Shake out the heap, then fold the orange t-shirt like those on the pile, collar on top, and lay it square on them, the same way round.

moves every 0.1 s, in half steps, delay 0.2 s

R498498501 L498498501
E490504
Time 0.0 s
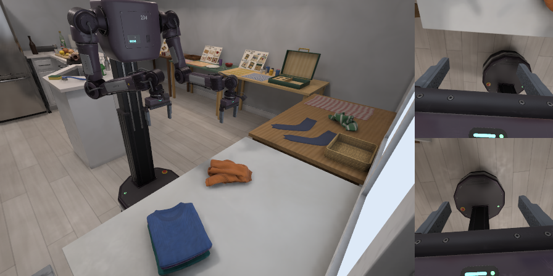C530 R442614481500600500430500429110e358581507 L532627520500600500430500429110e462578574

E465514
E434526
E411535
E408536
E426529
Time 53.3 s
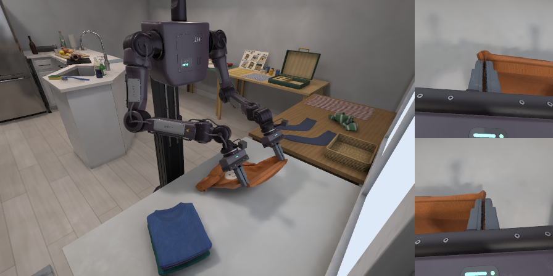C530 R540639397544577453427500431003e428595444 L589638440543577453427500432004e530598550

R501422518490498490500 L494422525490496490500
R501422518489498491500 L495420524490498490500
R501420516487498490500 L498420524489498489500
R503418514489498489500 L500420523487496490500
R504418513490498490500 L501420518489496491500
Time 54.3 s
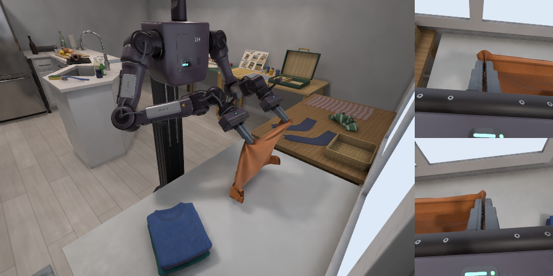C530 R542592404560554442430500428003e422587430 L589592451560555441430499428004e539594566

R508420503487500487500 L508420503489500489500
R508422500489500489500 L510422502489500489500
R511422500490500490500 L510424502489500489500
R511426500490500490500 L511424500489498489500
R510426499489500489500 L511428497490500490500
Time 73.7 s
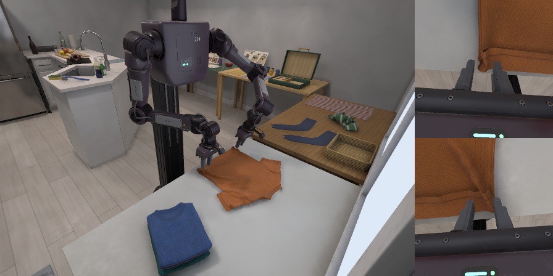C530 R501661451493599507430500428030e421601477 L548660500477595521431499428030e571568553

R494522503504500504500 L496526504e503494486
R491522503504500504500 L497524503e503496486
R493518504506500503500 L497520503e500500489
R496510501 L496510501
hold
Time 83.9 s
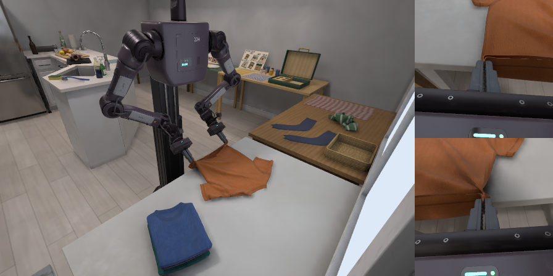C530 R483665467559555442430500428004e390590471 L532665517559556442430499428003e541585589

R499498501 L497500500500500500540
L499498501500500500540
L499498501500500500540
L500500500500500500540
L499500499499500499540
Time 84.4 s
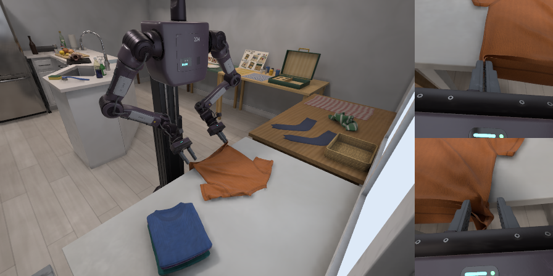C530 R483665467560556442430500428044e390590470 L532665517559556442430499428003e541585590

L499500499499500499528
hold
hold
hold
hold
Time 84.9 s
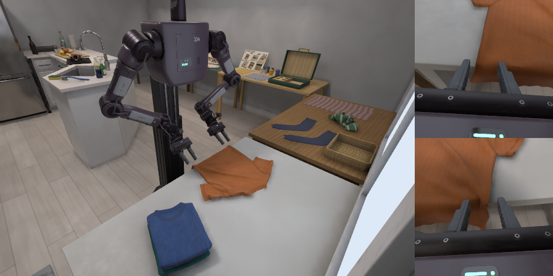C530 R483665467560556442430500428044e390590470 L532665517559556442430499428044e540585589

hold
hold
hold
hold
hold
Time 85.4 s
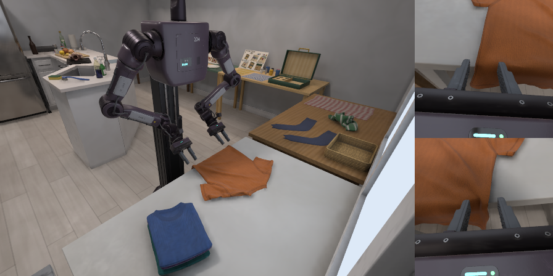C530 R483665467560556442430500428044e390590470 L532665517559556442430499428044e540585589

hold
hold
hold
hold
hold
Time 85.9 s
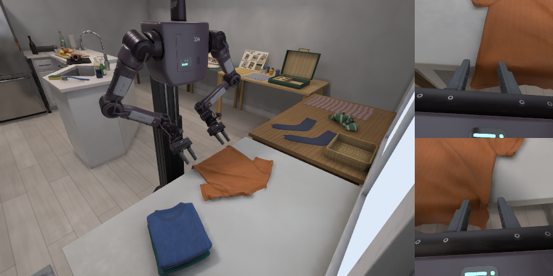C530 R483665467560556442430500428044e390590470 L532665517559556442430499428044e540585589

hold
hold
hold
hold
hold
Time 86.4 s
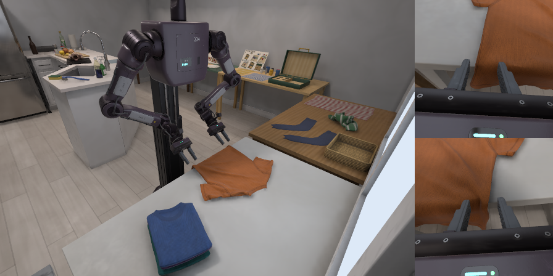C530 R483665467560556442430500428044e390590470 L532665517559556442430499428044e540585589

hold
hold
hold
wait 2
R504478490501496507494 L507476490508504500494e508484517
R510456479503492514500 L516454479518508502500e518468533
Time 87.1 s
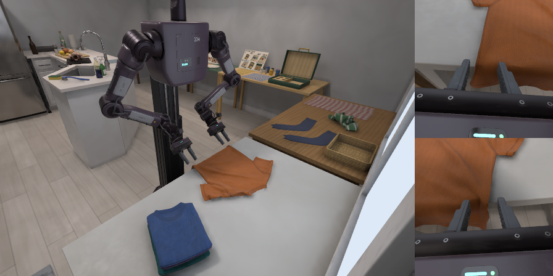C530 R483665467560556442430500428044e390590470 L532665517559556442430499428044e540585589

R513446473503492517500 L520446472520510503500e519464534
R513448470503492520500 L523448469521512502500e517468528
R516458468503490523500 L527458468521512502500e522472514
R519472468503488523500 L527470465523514503500
R523486466504484518500 L530484459520520503500
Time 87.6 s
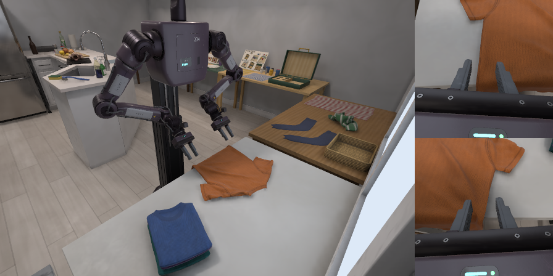C530 R486654461554566448436492423038e387587463 L537653511554566447424510435038e544578596

R526496464507482516500 L532498458517526503500
R527502462507478516500 L533502459517530503500
R529502464507476516500 L534502458518530504500
R529502461507478516500 L534502458517530506500
R530502459507478516500 L536502457517532506500
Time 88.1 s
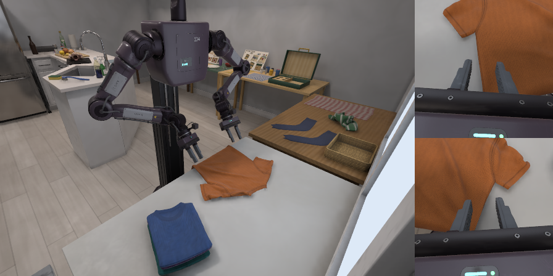C530 R493651452550576459451486414038e388584451 L545651500542576450413518454038e555569595

R532500461507476516500 L537502458520532506500
R530500462507476516500e513510502 L537502458520530506500
R532502461505476517500e528532520 L537504458518530504500
R533502462507476518500e549546527 L537504458518532504500
R534502464508476517500e569548525 L539502457520532506500
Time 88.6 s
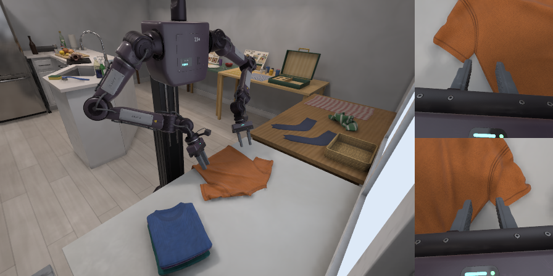C530 R502652440545585474473485405038e390582443 L556651488524586454403519485038e563564590

R536504465508476517500 L540502455520532506500
R536506465508476514500 L536506454517530506500
R537508467508478511500 L535510452515530507500e518508415
R536514471507478510500 L533514454514530509500
R536518471507480510500 L533518451513528507500
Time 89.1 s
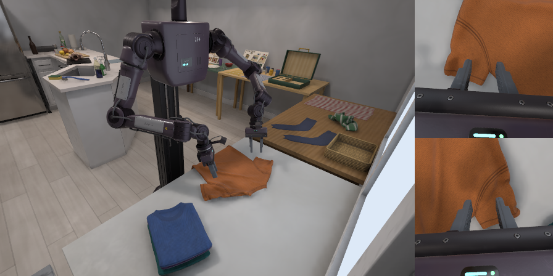C530 R513653427534593490498490400038e409594448 L569653473506594466403514520038e568569573

R534522469506482509500 L530522454513526507500
R533524471506482509500 L529522455511524506500
R530522473506484509500 L529522458510522504500
R527518476504486507500 L526520464510518504500
R516510485 L514510478507510501500
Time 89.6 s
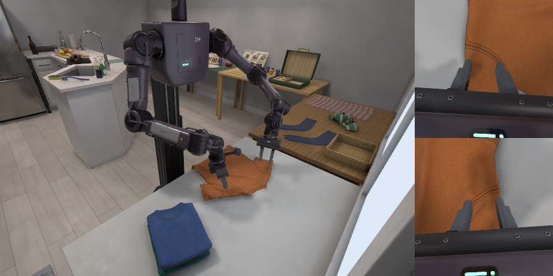C530 R523659419527596501516497401038e429594441 L577658461493597477410504543038e570569547

R503502497500498500500 L503502494501504499500
R496498504
hold
hold
hold
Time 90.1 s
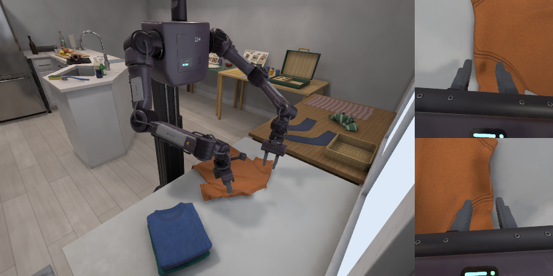C530 R527661416524597505522499403038e437592438 L581661455489598482414500552038e568568535

R501500499 L500498500
hold
R499498501 L500498503
hold
hold
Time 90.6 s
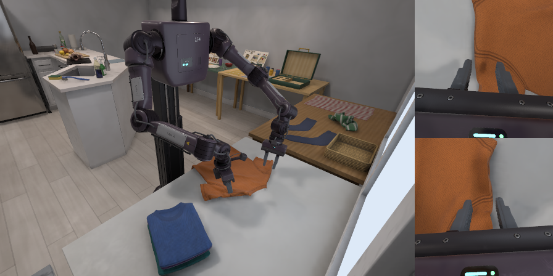C530 R527662416524597505522499402038e437592438 L581661455489598482414500552038e568568535

hold
R501508499 L497508497
R504516499 L496516496
R506522500 L497522494
R504524499 L499524493
R506524497 L499524493
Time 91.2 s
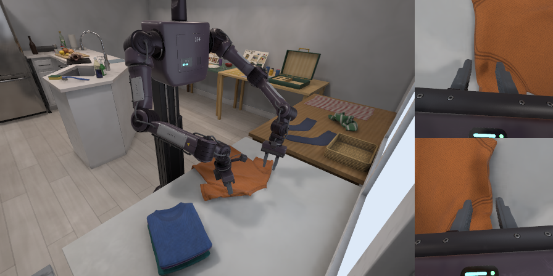C530 R528664415524597505522499402038e438591438 L581664454489598482414500552038e567568533

R506522497 L497524494
R504520499 L497522494
R503518500 L497518494
R501510501 L497508497
hold
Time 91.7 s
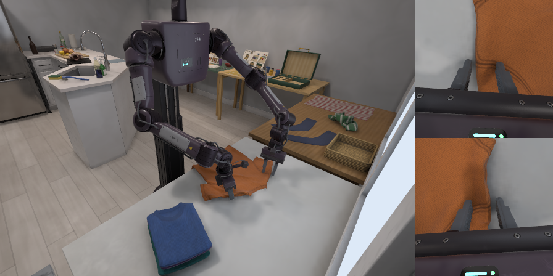C530 R529671415524597505522499402038e440591438 L581671452489598482414500552038e563570527

hold
hold
R499504501500500500497 L497502503500500500497
hold
hold
hold
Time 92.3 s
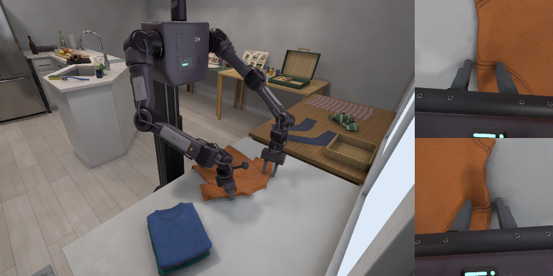C530 R530672414524597505522500403038e441591438 L581672451489598482414500552038e562569525

R500502500500500500497 L497502503500500500497
hold
R499502499499502499497 L500502503500500500497
R497502500
R496502501499500501497 L499502504500500497497
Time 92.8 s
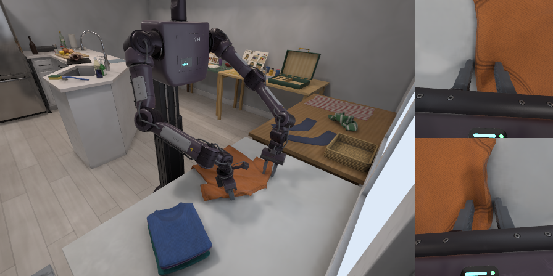C530 R530672414524597506522500403029e442590437 L581672451488598482415499552031e562569525

hold
R499504501500500500497 L500502503500498500497
hold
R497502500499500499497 L497502503500500500497
hold
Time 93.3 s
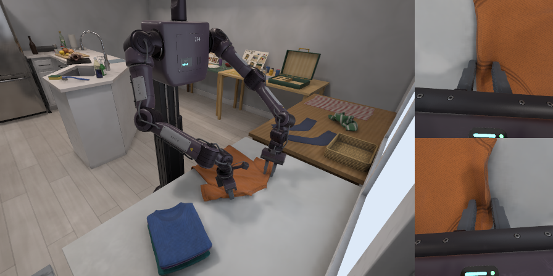C530 R530672415524597505522500402024e441591438 L581672451489598482414500552026e562569525

R497504500499500501497 L500502503499500499497
hold
R497502500500500500497 L499502504501500499497
hold
R497504500500500500497 L500502503500500500497
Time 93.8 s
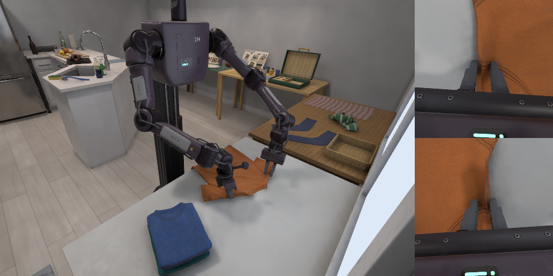C530 R530672415524597505522500403016e441591438 L581672451489598482414500552018e562570525

hold
R499502501499502501497 L499502504499500499497
hold
R499504501500500500497 L499502504500498500497
hold
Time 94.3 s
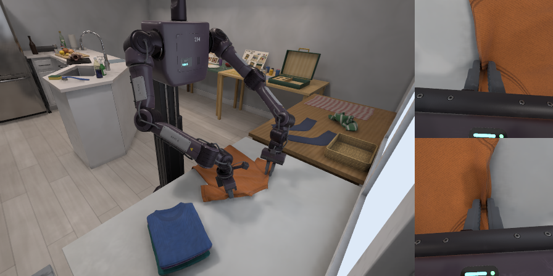C530 R530672415524597505522500402011e441591438 L581672451489598482415500552012e562570525

R497502500500500500497 L497502503500500500497
hold
hold
hold
hold
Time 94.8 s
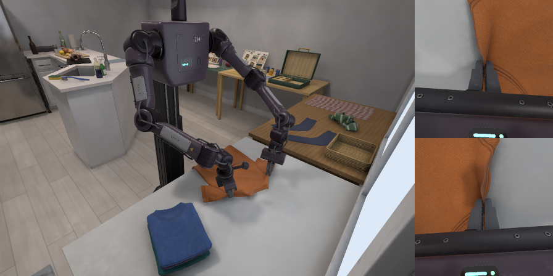C530 R530672414524597505522500402003e441591438 L581672451489598481414500552004e562570525

R497504503500500500490
hold
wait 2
R499502501 L500502503
R503494500 L500494503
R507486499 L503484503
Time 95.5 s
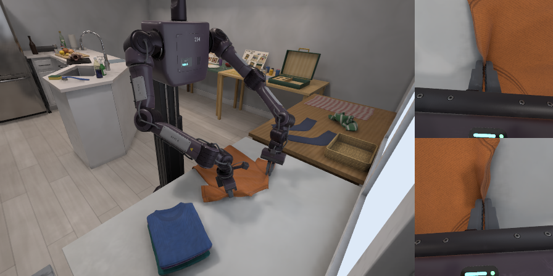C530 R530672414524597505522500402002e441591438 L581672451489598481414500552004e562570525

R511484497499498499500 L507484501499498499500
R516490496496496499500 L510490504497494497500
R518494496496494499500 L510494504497492497500
R521496493496492499500 L513496504496492496500
R524498490494492497500 L516498504496492496500
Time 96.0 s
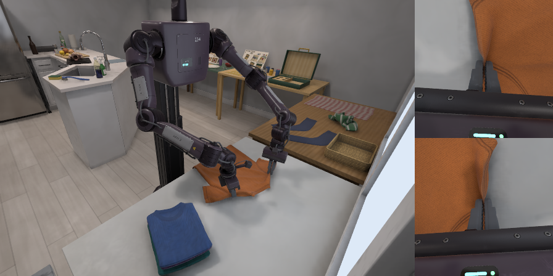C530 R533669413524597504524498403002e443590437 L583669451490598480413501549004e564569527

R528498492494492497500 L517498506494490497500
R528496492494492497500 L516496504494490497500
R530496490494492497500 L518498507496490496500
R528498492497492497500 L517498506496492496500
R528498492497494497500 L518498507496492496500
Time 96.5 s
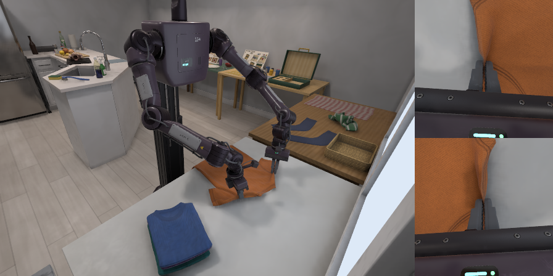C530 R541669410526597502532493405002e450587435 L588669452496597475409506541004e565570532

R527498490494494497500 L517498506497492497500
R524496493496494499500 L514498506497494497500
R513496496 L508498503
R503498500499500499500
hold
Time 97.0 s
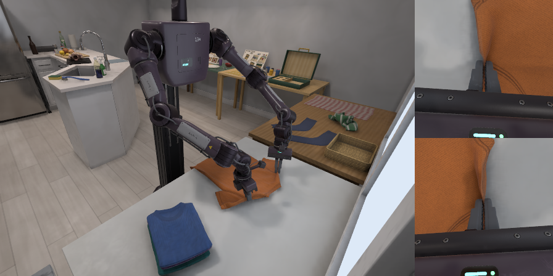C530 R549669408528596500537490408002e458583434 L593669453500596472407510535004e566571536

hold
L497496503
hold
R497496503
R496496504
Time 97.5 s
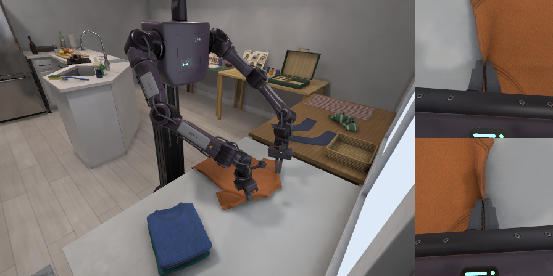C530 R549669408528596500537489408002e458583434 L594669453500596472407510535004e566571536

hold
hold
hold
R500498497503500503500 L500500500501500501500
R501500496504498504500 L503502497504500504500
R503502497504498504500 L503502494506500506500
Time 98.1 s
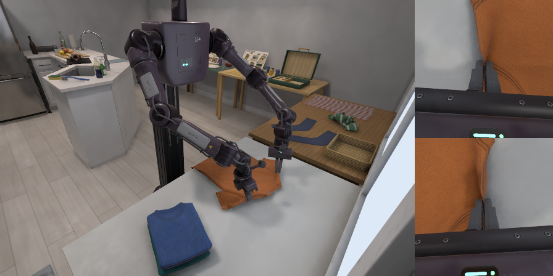C530 R549669408528596500537489408002e458583434 L594669453500596472407510535004e566571536

R501502496504500504500 L501500496503500506500
R500498500 L499498501503500503500
L497496503
hold
hold
